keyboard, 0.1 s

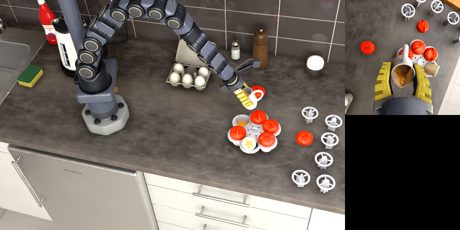R 123 1139 1043, 51 86 -3, 2 -5 -100, 42. Camera 1278, -8 75 65, 99 11 0

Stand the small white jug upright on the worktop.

> a4 w10 q1 j3 x10
